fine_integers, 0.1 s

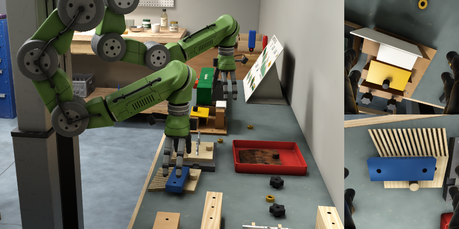R 320 -125 76, 1 0 -100, 8 100 0, 126, tips 18 -83 141, 18 83 141, -18 82 141, -18 -83 141. L 443 406 144, 0 0 -100, 32 -95 0, 126, tips 18 74 147, 18 -74 147, -18 -74 147, -18 74 147. Base. Camera 444 -1295 620, -11 94 -32, 99 12 1
32035,-12483,7591,1191,31335,-6,12610,1847,-8288,14104,1842,8342,14094,-1842,8243,14108,-1842,-8334,14135,44269,40625,14430,-30973,-5116,-48,12610,1842,7400,14657,1842,-7408,14653,-1842,-7408,14653,-1842,7408,14653,0,0,0

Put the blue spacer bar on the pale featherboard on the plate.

32053,-12524,7218,1196,31337,-19,12610,1847,-8335,14103,1842,8416,14124,-1842,8248,14102,-1842,-8313,14146,44278,40621,14424,-30977,-5118,-41,12610,1842,7401,14657,1842,-7409,14653,-1842,-7409,14653,-1842,7409,14653,10,0,0
